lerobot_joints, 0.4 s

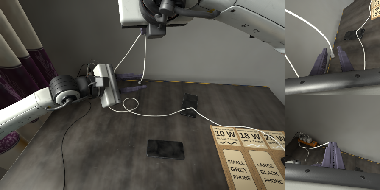R joints 98 13 -69 107 -136 96 71, 554 34 398, 85 18 -50, 21 -98 0, 1. L joints 45 48 -51 118 -129 36 -26, 550 47 208, 63 -70 -35, -71 -34 -62, 33. Torso joints 302. Base. Head 5 44. Camera 152 7 525, 72 6 -69, 9 -100 0
{"right_j1.pos": 97.5, "right_j2.pos": 13.4, "right_j3.pos": -69.1, "right_j4.pos": 107.0, "right_j5.pos": -135.9, "right_j6.pos": 95.5, "right_j7.pos": 71.1, "right_grip.pos": 1, "left_j1.pos": 44.6, "left_j2.pos": 48.1, "left_j3.pos": -50.9, "left_j4.pos": 118.3, "left_j5.pos": -128.9, "left_j6.pos": 36.0, "left_j7.pos": -26.4, "left_grip.pos": 25, "t1.pos": 302.5, "forward.pos": 0.0, "left.pos": 0.0, "turn_left.pos": 0.0, "pan.pos": 4.9, "tilt.pos": 44.0}

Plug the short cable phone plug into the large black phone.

{"right_j1.pos": 97.5, "right_j2.pos": 13.4, "right_j3.pos": -69.1, "right_j4.pos": 107.0, "right_j5.pos": -135.9, "right_j6.pos": 95.5, "right_j7.pos": 71.1, "right_grip.pos": 0, "left_j1.pos": 44.6, "left_j2.pos": 48.1, "left_j3.pos": -50.9, "left_j4.pos": 118.3, "left_j5.pos": -128.9, "left_j6.pos": 36.0, "left_j7.pos": -26.4, "left_grip.pos": 1, "t1.pos": 302.5, "forward.pos": 0.0, "left.pos": 0.1, "turn_left.pos": 0.0, "pan.pos": 5.0, "tilt.pos": 43.9}
